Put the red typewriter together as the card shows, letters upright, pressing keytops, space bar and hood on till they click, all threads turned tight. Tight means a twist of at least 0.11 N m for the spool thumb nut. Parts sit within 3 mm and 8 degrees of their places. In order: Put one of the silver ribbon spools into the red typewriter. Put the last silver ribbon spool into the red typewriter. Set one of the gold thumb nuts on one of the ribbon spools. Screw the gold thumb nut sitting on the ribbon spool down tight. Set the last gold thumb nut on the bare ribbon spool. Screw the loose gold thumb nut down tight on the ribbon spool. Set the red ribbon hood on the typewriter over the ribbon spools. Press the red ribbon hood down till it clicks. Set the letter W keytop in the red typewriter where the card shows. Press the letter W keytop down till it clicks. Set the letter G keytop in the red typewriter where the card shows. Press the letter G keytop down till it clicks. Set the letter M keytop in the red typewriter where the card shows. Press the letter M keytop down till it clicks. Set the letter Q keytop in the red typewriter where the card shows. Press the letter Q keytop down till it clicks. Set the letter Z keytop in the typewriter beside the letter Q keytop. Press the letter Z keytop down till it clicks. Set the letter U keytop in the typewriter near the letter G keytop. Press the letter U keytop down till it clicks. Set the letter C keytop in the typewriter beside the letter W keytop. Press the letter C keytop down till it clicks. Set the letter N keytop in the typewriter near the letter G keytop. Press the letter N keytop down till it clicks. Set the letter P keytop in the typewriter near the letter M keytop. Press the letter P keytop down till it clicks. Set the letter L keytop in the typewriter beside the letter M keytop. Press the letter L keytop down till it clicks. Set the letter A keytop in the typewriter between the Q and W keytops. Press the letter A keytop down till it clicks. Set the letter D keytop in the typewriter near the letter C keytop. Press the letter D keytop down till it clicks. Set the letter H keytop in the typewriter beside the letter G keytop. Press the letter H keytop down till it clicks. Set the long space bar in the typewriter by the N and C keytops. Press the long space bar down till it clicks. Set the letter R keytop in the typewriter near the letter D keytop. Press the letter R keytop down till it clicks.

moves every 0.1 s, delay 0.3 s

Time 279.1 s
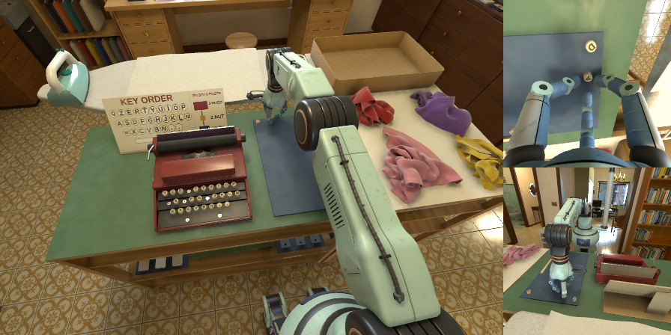C556 R519660420498599510539492592024t500480647i518510647m483510647e536582330 E492556

R499512502500497500500
R499510502500498500500
R499508501
R500506501500499500500
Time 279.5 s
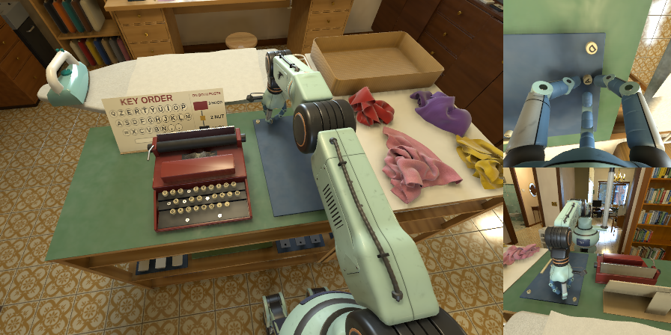C556 R519664421498599510535492593024t500480647i518510647m483510647e536586331 E492556

R500503501
hold
hold
hold
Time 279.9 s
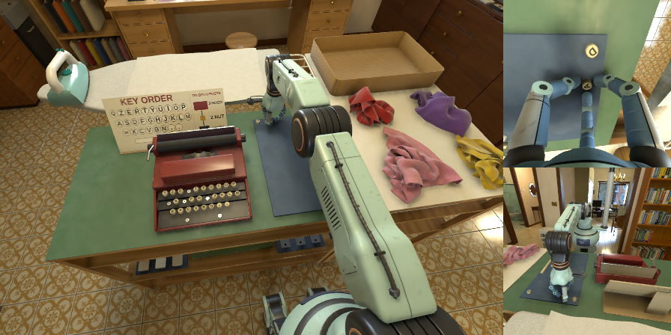C556 R518666421498599510534492594024t500480647i518510647m483510647e536589331 E492556

R500500500500499500500t500505500i495497500m505497500
hold
R500500500500500500500t500505500i495497500m505497500
R500500500500501500500t500505500i494497500m505497500
Rt500505500i494497500m503498500
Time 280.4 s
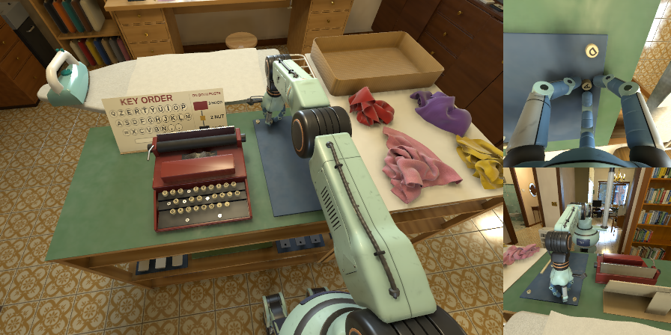C556 R518666421498599510533492594017t500484647i515508647m486508647e536589331 E492556

Rt500502499i497498498m503498498
Ri497498497
hold
Ri498498498m503499498
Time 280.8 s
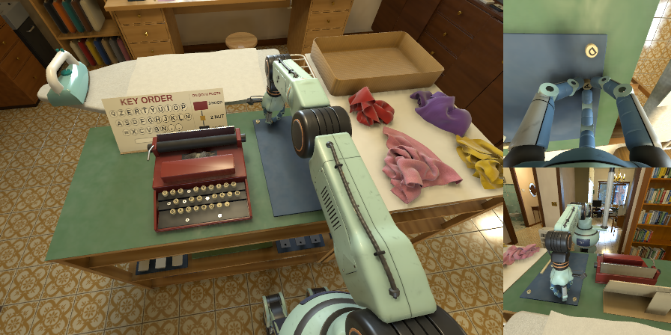C556 R518666421498599510534491594012t500486648i512508648m487507648e536589331 E492556

hold
R500500499
R500500498
R501500496
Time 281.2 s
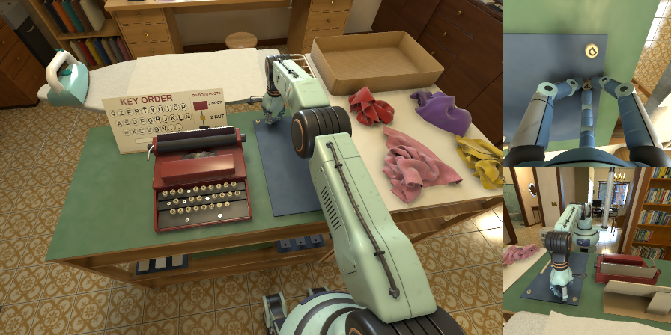C556 R518666421498599510534492594013t500485647i513507647m488507647e536589331 E492556

R502499493
R502499489
R502499488
R502500488
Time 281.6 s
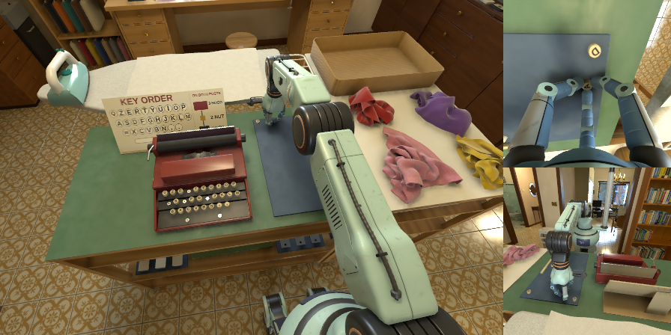C556 R519666419498599510534492594013t500486647i513507647m488507647e536583330 E492556

R502500491
R501500494
hold
R500499499
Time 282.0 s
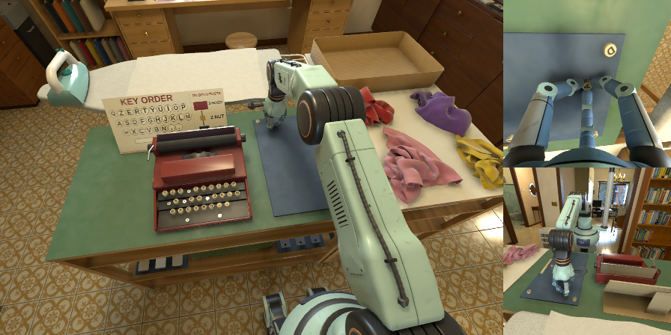C556 R520666415498599510534491594013t500485647i513507647m488507647e536574328 E492556

hold
R500500500
Ri498499499m502499499
Rt500501500i499500500m501500500
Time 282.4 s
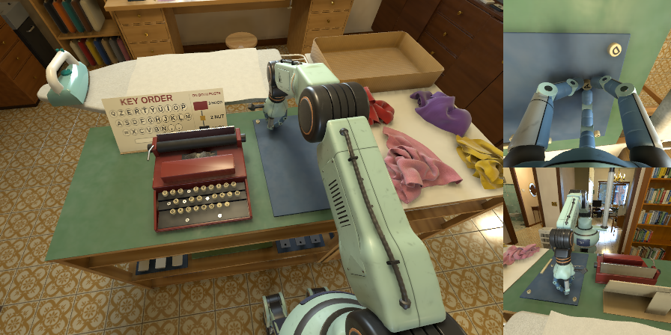C556 R520666414498599510534492594013t500485647i513507647m488507647e536572328 E492556

Rt500499500i501501500m499501500
Rt500497500i503501500m497502500
Rt500494500i505502500m495502500
R500499501497500499500i504502500m496502500
R500497502495500499500t500497500
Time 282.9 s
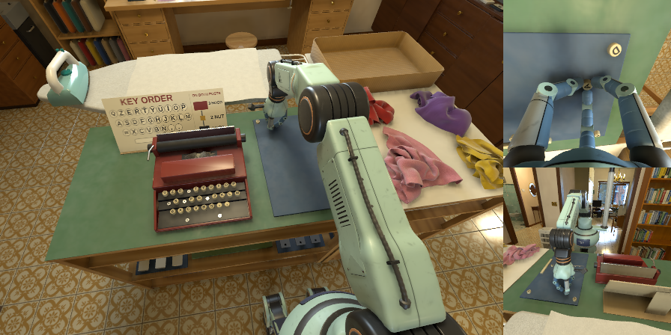C556 R520666414498599510534492594016t500484647i514508647m487508647e536573328 E492556

R499497502494500499500
R500497501494500499500
R500499500496500499500t500501500
hold
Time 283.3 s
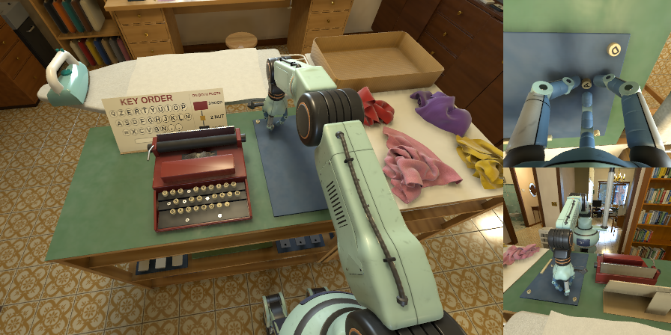C556 R520665414499600504534497594024t500479647i518510647m483510647e536579330 E492556

hold
hold
R500501500500502500500
R500502500500503500500
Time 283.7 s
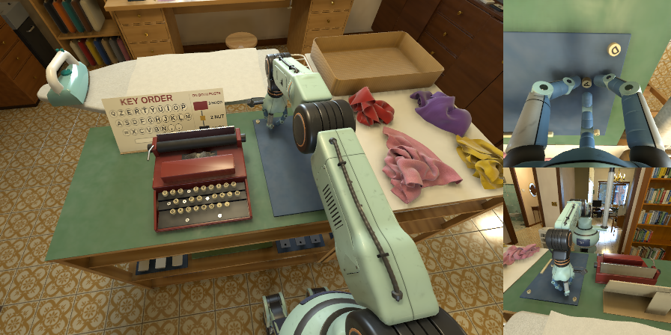C556 R520665414500600500534500594024t500480647i518510647m483510647e536584330 E492556

R500503500500504500500
R500502500500504500500
R500502500500503500500
hold
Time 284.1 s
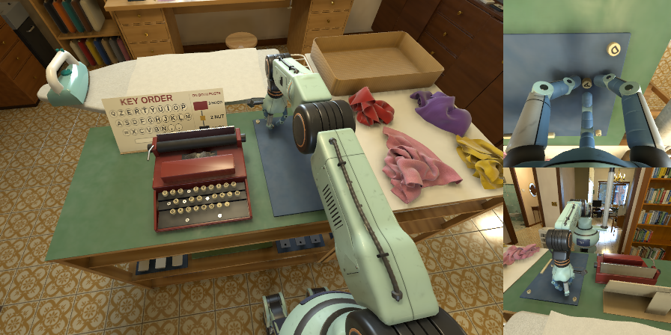C556 R520665414500600500538500593024t500480647i518510647m483510647e536585330 E492556

R500501500500501500500
hold
hold
Rt500506500i494497500m505497500
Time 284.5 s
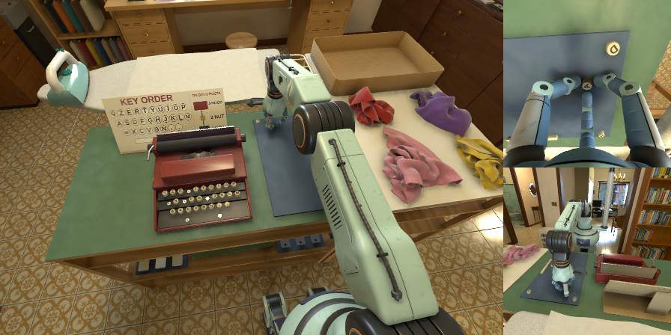C556 R520666414500600500541500591024t500480647i518510647m483510647e536585331 E492556

R500500500500499500500
R500500500500500500500t500506500m505497500
Rt500506499i494497499m505497499
Rt500502499i497498499m503499499
Ri496498498m503499498
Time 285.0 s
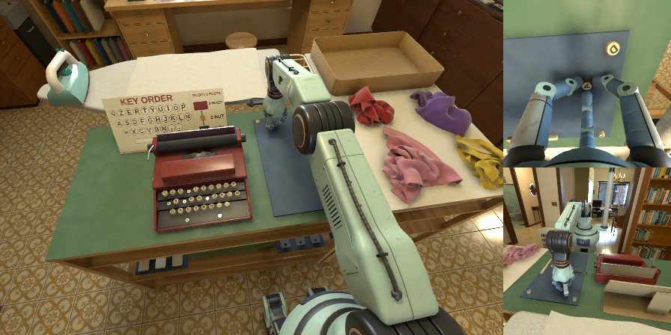C556 R520666414500600500540500592015t500485647i514508647m486508647e536585331 E492556

hold
Rt500502499i497498498
hold
hold
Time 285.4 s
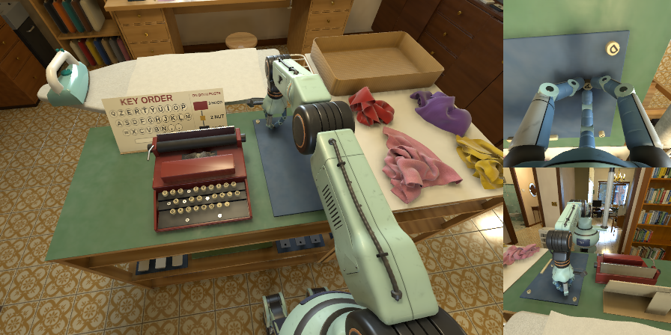C556 R520666414500600500541500591013t500486647i512507647m487507647e536585331 E492556

R500497500
R500492500
R500485500
R500478499500499500500
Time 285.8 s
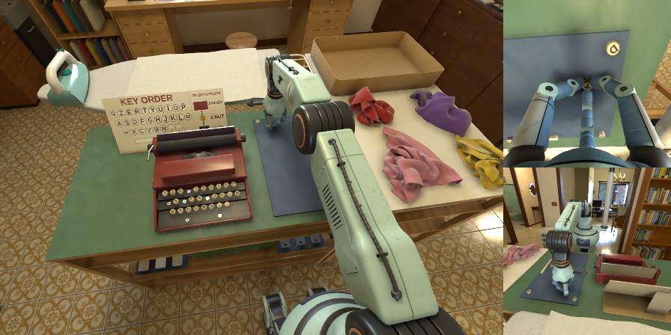C556 R520666414500600500541500591013t500486647i513507647m487507647e536585330 E492556

R499470499500494500500
R498465498500488500500
R495463495500483500500
R491463491500480500500
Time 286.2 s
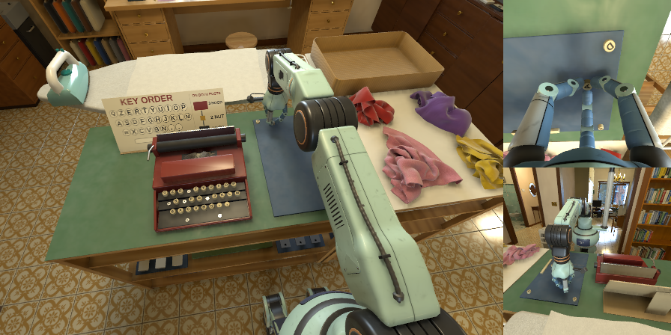C556 R520658414500600500539500592013t500486647i513507647m487507647e536579329 E492556

R487466486500479500500
R483470482500479500500
R479476478500480500500
R477480475500479500500
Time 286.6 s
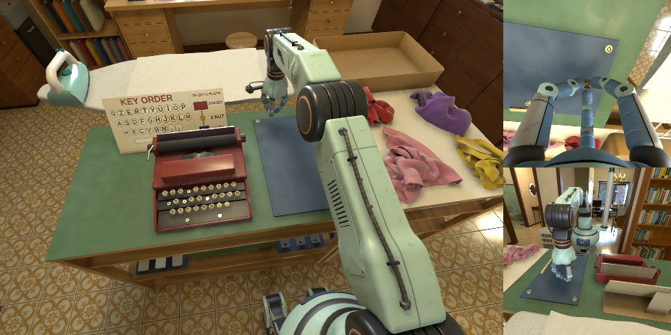C556 R517642411500600501513499599013t500486647i513507647m487507647e534565325 E492556

R475485474500479499500
R473489472500479499500
R472493472500479500500
R473495472500479500500m502498499
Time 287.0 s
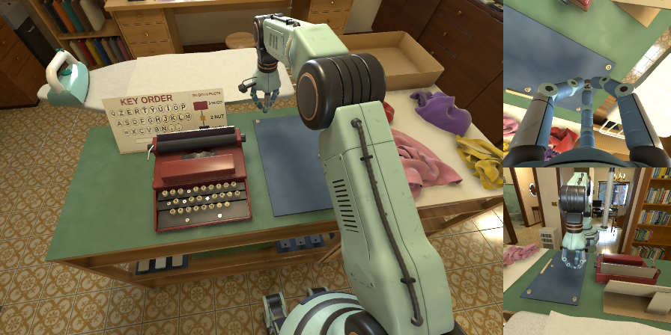C556 R508632401500600502481498598013t500486647i513507647m487507647e531550317 E492556

R473498472500480500500
R473499471500480500500
R473500471500480500500
R473500471500479500500
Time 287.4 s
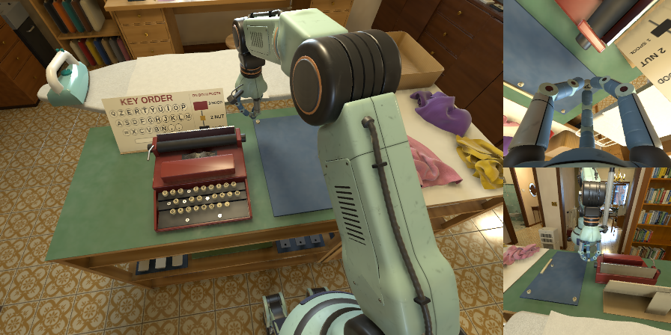C556 R496629388500600502451498587013t500486647i512507647m487507647e526541309 E492556

R472500471500479500500
R472499471500479499500
R473500472500479499500
R473500471500479500500
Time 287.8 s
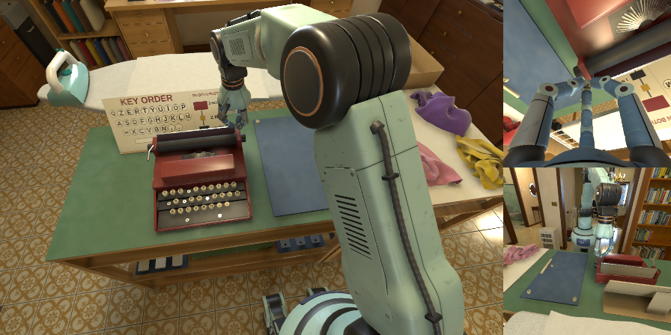C556 R484629375500600503426498567013t500486647i512507647m487507647e522535301 E492556

R473500471500480500500
R472500471501480499500
R473500472501480499500
R473500472500479500500
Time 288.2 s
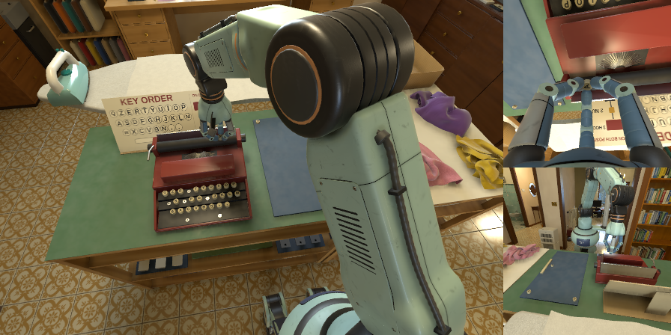C556 R472629362499600504409498541013t500486647i512507647m487507647e518531295 E492556

R472500471500479500500
R473500471500479499500
R473500472500479499500i498498499m503500499
R472502471500479499500
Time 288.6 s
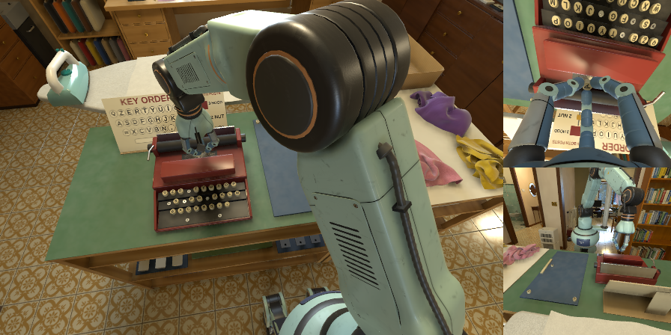C556 R460629349499600505401499510013t500486647i512507647m487507647e514529289 E492556

R473506471500480499500
R474509472500480499500
R476515475501479499500
R478521477501479499500
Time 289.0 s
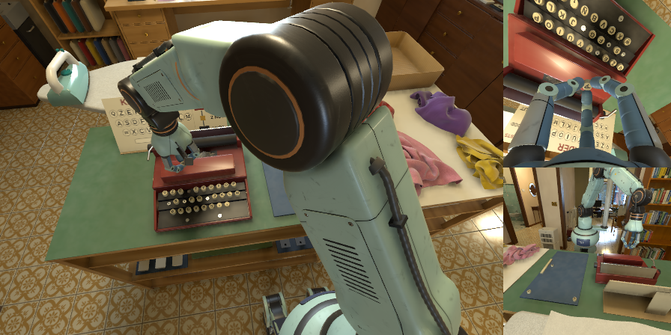C556 R448630336500600506402501478013t500486647i513507647m487507647e508529284 E492556

R482527481500480499500
R487531487500481499500
R493529493500484500500
R498525497500487500500
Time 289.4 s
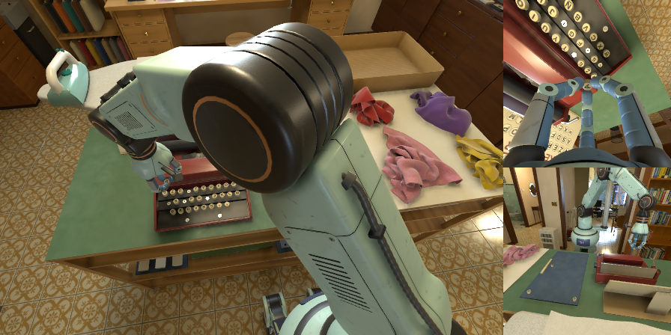C556 R438638326500600507414503449013t500486647i513507647m487508647e501533282 E492556

R500517499500492500500
R500510500500496500500
R500505500
hold
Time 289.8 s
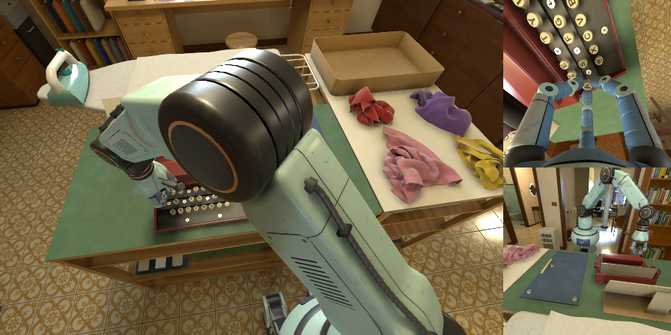C556 R435649323499600507428504431013t500486647i513507647m487508647e497537284 E492556

hold
R500505499502499500500
R500510499503497500500
R500510499502497500500
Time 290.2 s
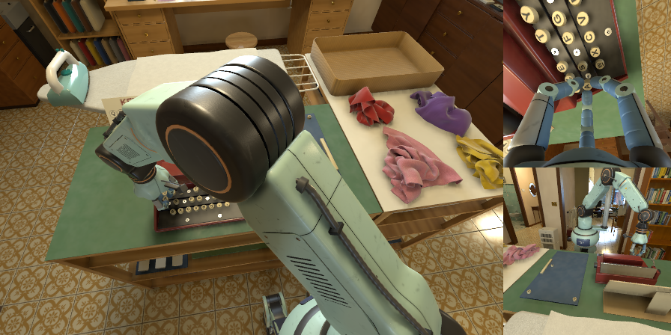C556 R435651323499600507429504429013t500486647i513507647m487508647e496538284 E492556

R500508499502498500500
R501506499502498500500t500503499m502498500
R500504500
R500502500
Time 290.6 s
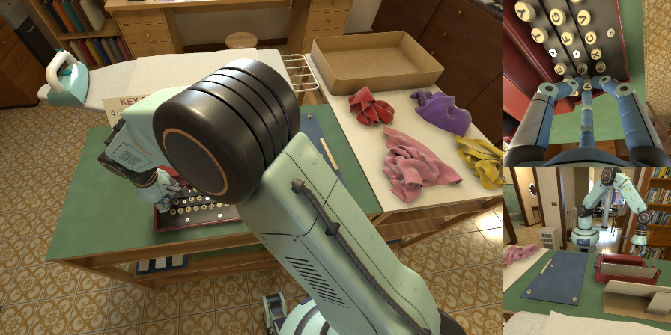C556 R435655322499600510432506427013t500486647i513507647m487508647e495539284 E492556

hold
R500500500
hold
hold
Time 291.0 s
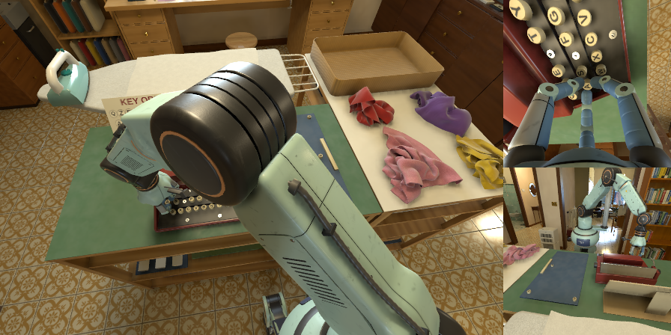C556 R435657322499599511433507426013t500487647i513507647m487507648e495539284 E492556

hold
R499500501
hold
R500500500i497499499m503499498
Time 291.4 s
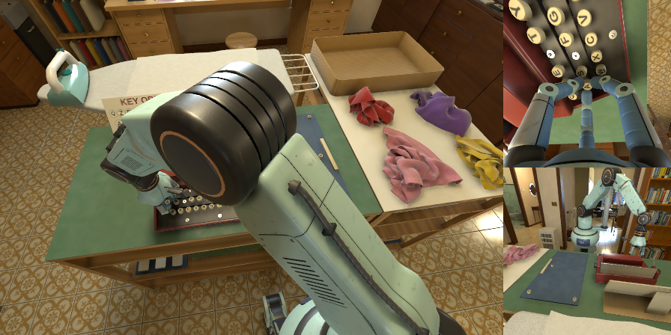C556 R435657322499599511433507426013t500487647i513507647m487507648e495539284 E492556

hold
hold
R500500500500500501500t500502499i498499499m502499499
Rt500501500i499499500m501500500
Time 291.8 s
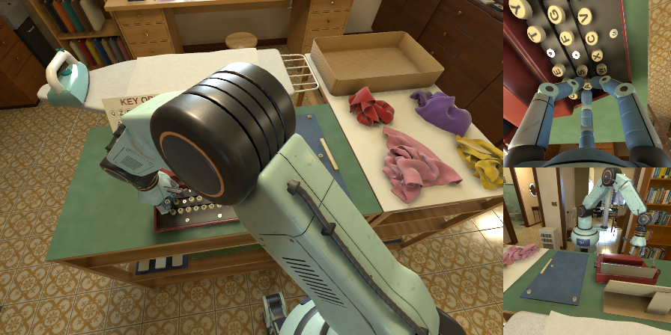C556 R435657323499599511433507426013t500487647i513508647m487507647e495539284 E492556

Rt500499500i501500500m499500500
R500499500t500496500i503501500m497501500
R500496500t500495500i504502500m496502500
R500494500499501500500i503502500m497502500
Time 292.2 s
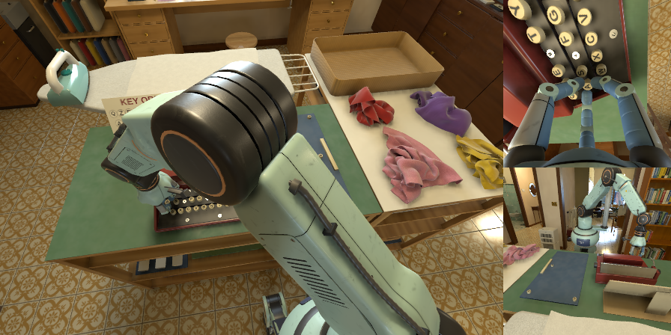C556 R435657323498599511433507426013t500486647i513508648m486508647e495539284 E492556

R500495500498502500500m499501500
R500497500498503500500i500500499
R500498500498503500500t500500499m501500499
R500499500498502500500
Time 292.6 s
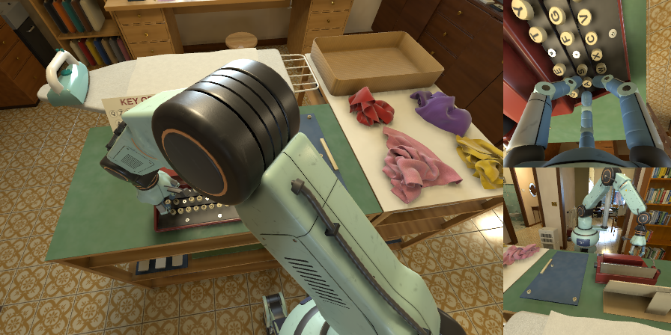C556 R435655322498599510432506427022t500482647i516510648m483509647e496538284 E492556

hold
R500500501
hold
hold
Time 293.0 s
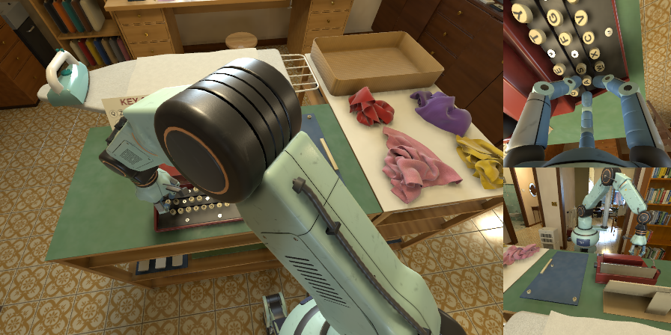C556 R435654322498600507429504429021t500481646i516509647m484509646e496538284 E492556

R500500500501502500500t500504500i496497500m504498500
R500500501502504500500
R499500502503505501500t500504500i496497500
R499501502503505501500t500504500i495497500m504498500
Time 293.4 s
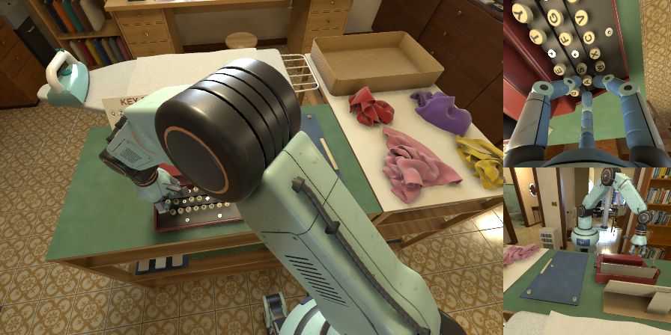C556 R435654323498600507429504430021t500482646i516509647m484509646e496538284 E492556

R500501501503504501500t500504500i495498500m504498500
R500501501503504501500t500504500i495497500m504498500
R500503501t500504500i495497500m504497500
R500506500t500504500i495497500m504497500
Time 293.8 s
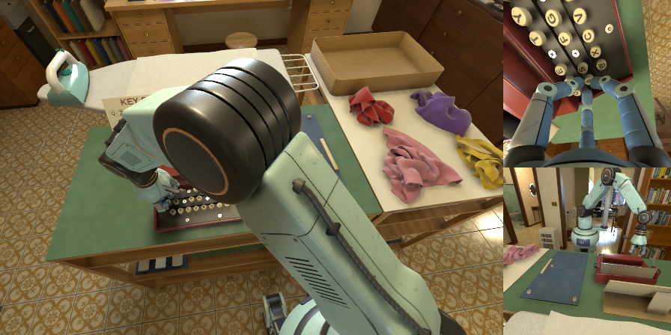C556 R435654324498599512424506435009t500487646i511506647m489507646e496538284 E492556

R500508500t500504500m504497500
R500511500t500505500m505498500
R500513500t500505498i496498498m506497497
R500515500t500506497i495498498m508497496
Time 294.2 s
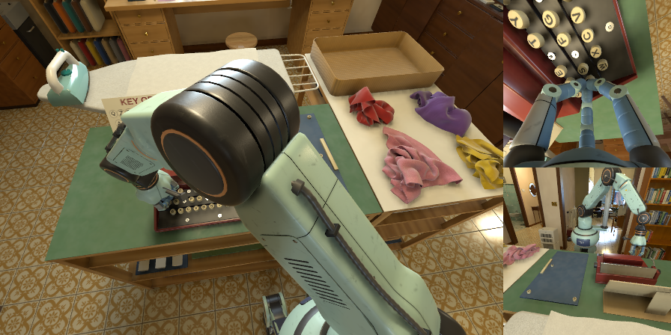C556 R434655324497599514422507437000t500491647i505503647m492504647e495538284 E492556

Rt500510495i491496496m513494493
Rt500514492i487493493m518492489
hold
hold
